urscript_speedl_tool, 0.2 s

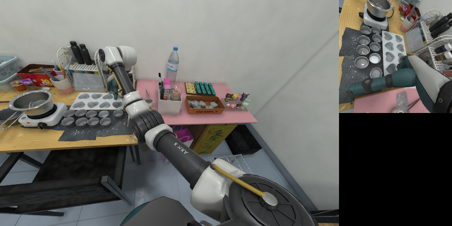R -223 413 506, 16 98 -13, -88 20 42, 96, tips 95 -23 82, 20 42 63, 5 136 116, -12 104 122, -21 37 55. Base. Head -38 36. Camera 543, 10 72 69, 99 -13 0

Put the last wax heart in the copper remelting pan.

speedl(in_tool([-0.146, -0.156, -0.083, -0.20, -0.03, 0.02]), a=5)
rq_move(1)
set_thumb([0.000, 0.000, 0.000])
set_index([0.000, 0.000, 0.000])
set_middle([-0.006, -0.009, 0.008])
set_ring([0.000, 0.000, 0.000])
set_little([0.000, 0.000, 0.000])
set_base([0.000, 0.000, 0.00])
set_head([0.00, 0.00])
